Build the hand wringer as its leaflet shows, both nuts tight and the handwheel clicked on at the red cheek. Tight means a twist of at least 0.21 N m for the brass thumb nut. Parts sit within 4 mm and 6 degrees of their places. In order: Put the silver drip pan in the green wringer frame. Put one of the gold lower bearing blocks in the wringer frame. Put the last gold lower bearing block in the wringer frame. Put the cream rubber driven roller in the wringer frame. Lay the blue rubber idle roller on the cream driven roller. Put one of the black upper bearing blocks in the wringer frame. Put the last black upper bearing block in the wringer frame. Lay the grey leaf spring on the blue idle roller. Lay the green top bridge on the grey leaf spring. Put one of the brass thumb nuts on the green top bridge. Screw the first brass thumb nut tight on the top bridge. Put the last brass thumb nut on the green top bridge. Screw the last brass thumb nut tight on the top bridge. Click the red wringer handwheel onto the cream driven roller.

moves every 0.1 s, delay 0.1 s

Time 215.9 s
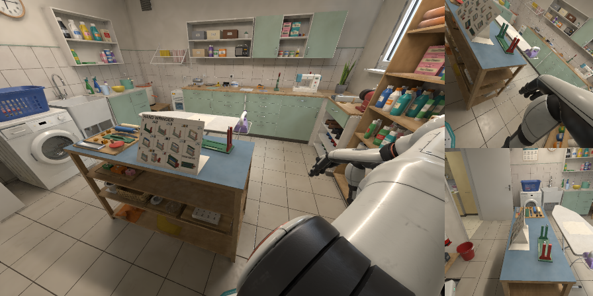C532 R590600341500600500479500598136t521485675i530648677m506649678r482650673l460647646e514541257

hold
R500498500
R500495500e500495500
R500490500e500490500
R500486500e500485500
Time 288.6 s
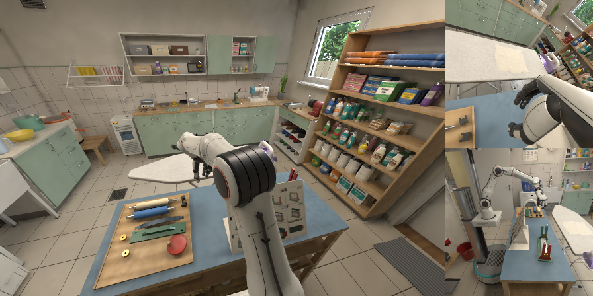C532 R463654412492598484547517587047t521532676i533601678m509601678r486557594l470556584e506553306

R439511488496485502500
R439512489495484502500
R439513489495483502500
R440514489495483502500
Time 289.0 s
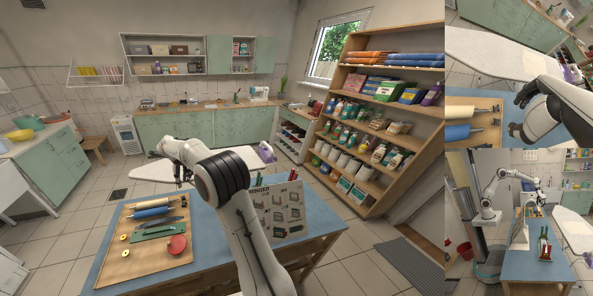C532 R436658407496597476526524594047t521532676i533601678m509601678r486557594l470556584e495560310

R441517489495483502500
R442519489495482502500
R448520490495481502500
R456521492496482503500
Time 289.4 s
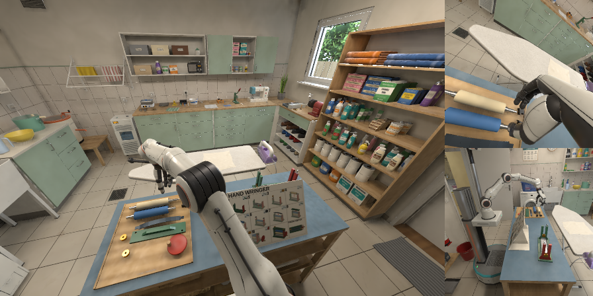C532 R410665402504595468500532595047t521532676i533601678m509601678r486557594l470556584e482573316

R467523494496486503500
R477524495497490502500
R488522497
R495517498500499502500
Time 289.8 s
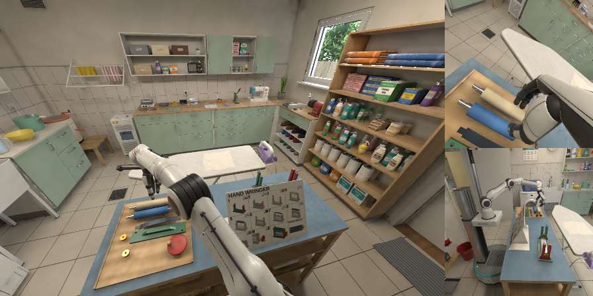C532 R396675399511593464479538590047t521532676i533601678m509601678r486557594l470556584e474587321

R500510500
hold
hold
hold
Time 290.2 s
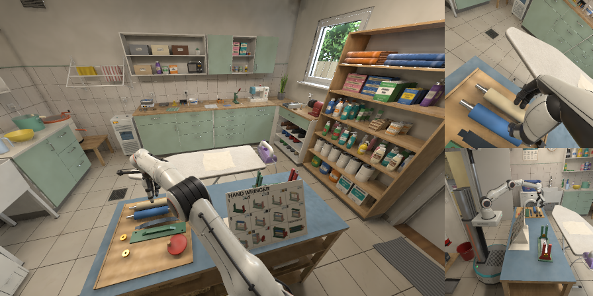C532 R394680399510593463478538590047t521532676i533601678m509601678r486557594l470556584e473589322

hold
hold
R502498499
hold
hold
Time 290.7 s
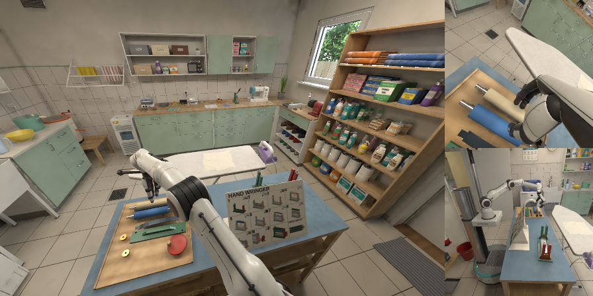C532 R394680399509593464478538590047t521532676i533601678m509601678r486557594l470556584e473589322

hold
R497506501
R492512502
R491520502
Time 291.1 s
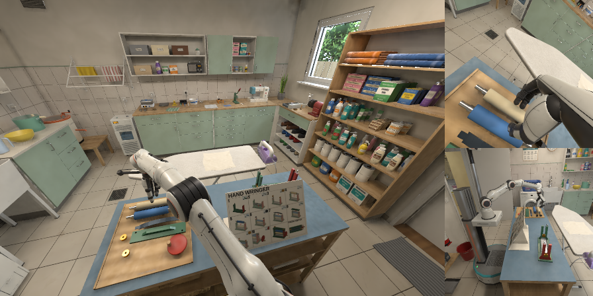C532 R393681399509593464478537590047t521532676i533601678m509601678r486557594l470556584e472590322

R493522502500500500500
R497522502
R499520501
R501516500
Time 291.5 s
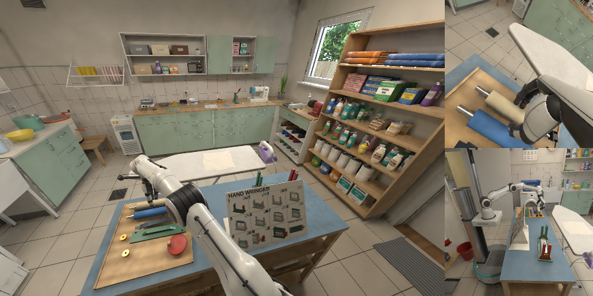C532 R390691400510592463478538590047t521532676i533601678m509601678r486557594l470556584e469599324

R501512498
R502507498m499500500
hold
hold
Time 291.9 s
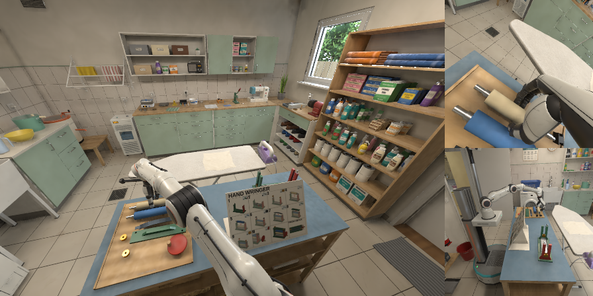C532 R390696400510593463478538590047t521533676i533601678m509601678r486557594l470556584e469601325

hold
Rt500504500i500496500m500495500
hold
Ri500501500m500501500
R501499498t500503500
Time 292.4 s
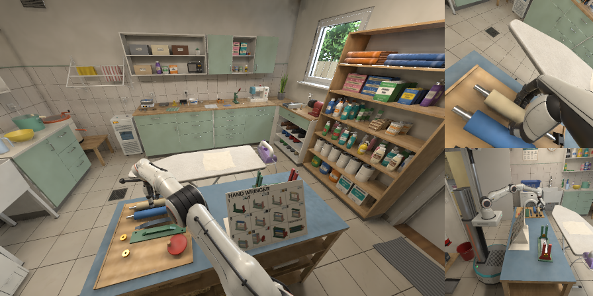C532 R390696401510593464478538590041t522536676i534599678m509599678r486557594l470556584e469601324

Rt500503500
Rt500503500
Rt500503499i500498500m500498499
Rt501516496i499492499m500491498r500500497l500500498
Rt503528491i499486497m500486495r500500496l501500496
Rt503532489i498484496m500484495r500500496
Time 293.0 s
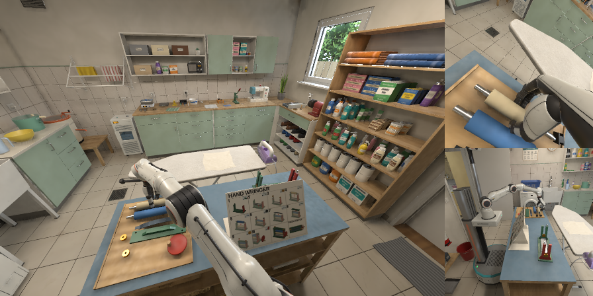C532 R390696400510593463478538590039t521539676i533600678m509600677r486557593l470556584e469601325

R502493499t503532489r500500496l501501496
R503483500r500500496l501501497
R509471501t503531490i499484496m499484495r500501496l501501497
R517461503r500501496l500501497
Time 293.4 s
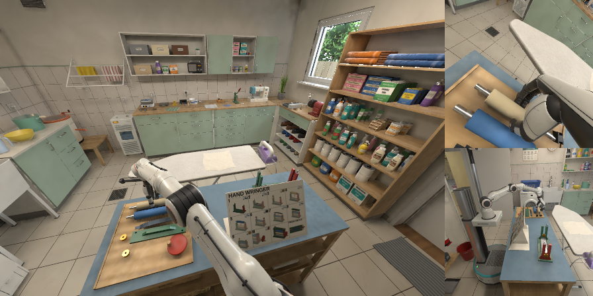C532 R391694400510592463478538590037t522541676i533600678m509600677r486557587l470557579e470600324

R527456505501501500500
R537456506502501500500r499501496l500501497
R546459507502501500500
R553462508501501500500r499501497l500501497
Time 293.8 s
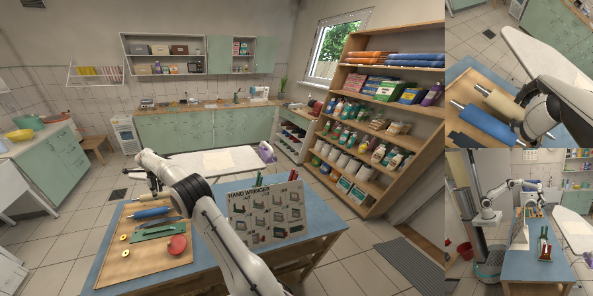C532 R401678402509593465479536591037t522541676i534600678m509600678r486558583l470558575e477584321

R555466509501501500500
R556469509r500502498
R557472509501501500500
R558474509
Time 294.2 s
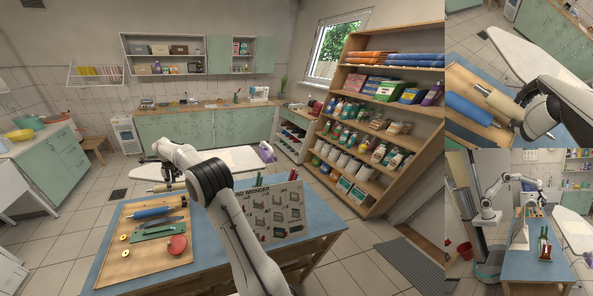C532 R423665406507594467480534592037t522541676i534600678m509600678r486559580l469559573e491567317

R559476509
R559478510501500499500
R560479510501501499500
R562480510501501499500
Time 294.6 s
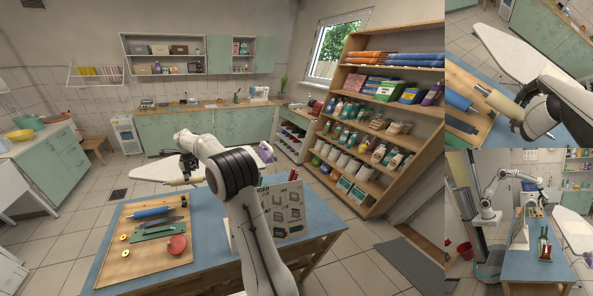C532 R448655411506595469480532593037t522541676i534600678m509600678r486560580l469559572e503558313

R562483510501501500500
R561485510501501500500
R560486510
R561486510501501499500
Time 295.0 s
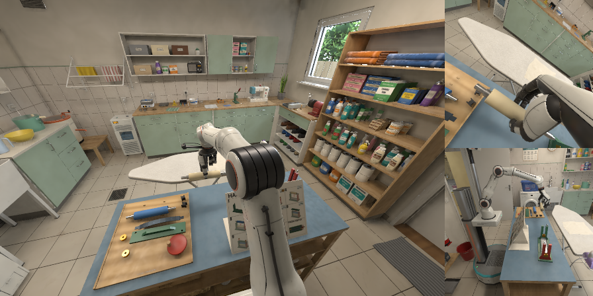C532 R474649415505595470482530594037t522541676i534600678m509600678r486560580l469559572e514552309

R561488509
R562489509501500500500
R562490510502501500500
R562491510
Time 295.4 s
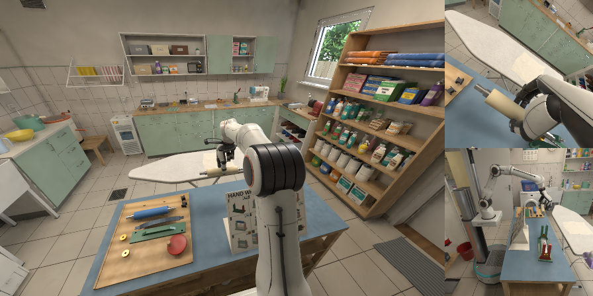C532 R500645420505596471483529594037t522541676i534600678m509600678r486560580l469559572e523551308

R562493510501501499500
R562495510501501499500
R562496509502501500500
R561497509502501500500
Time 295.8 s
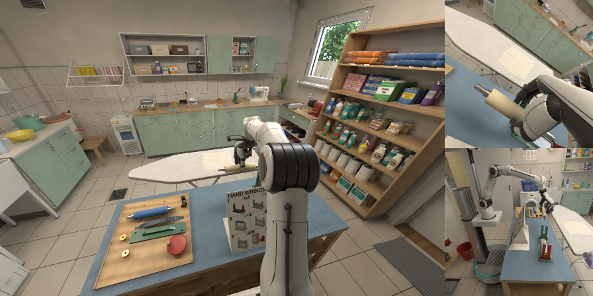C532 R527643425505596473484527595037t522541676i534600678m509600678r486560580l469559572e531552310

R561498509
R561500510502501499500
R561503509502501500500
R560505509502501500500
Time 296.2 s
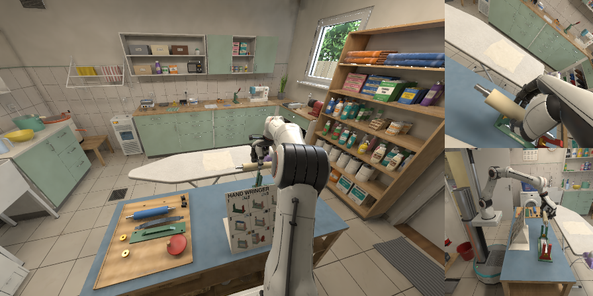C532 R553644429504597475485525596037t522541676i534600678m509600678r486560580l469559572e540555315

R555507508502502500500
R548509507502502500500
R539512505502501499500
R530515504502501499500
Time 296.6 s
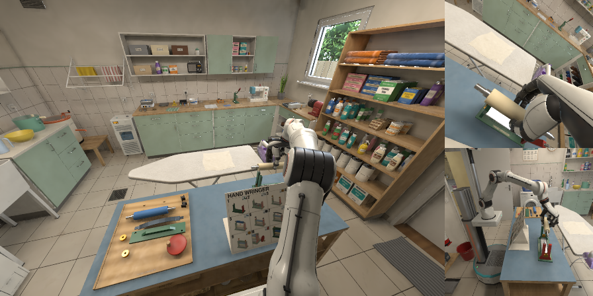C532 R577648434502597477487523596037t522541676i534600678m509600678r486560580l469559572e550563321

R519515503
R510514501
R502509499
hold
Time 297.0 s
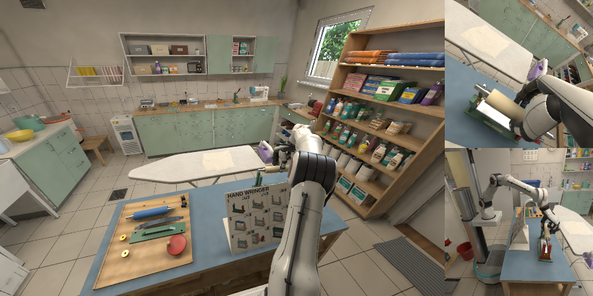C532 R587656435502598478488522597037t522541676i534600678m509600678r486560580l469559572e554568324

R498497499
hold
R499497499501500500500
hold
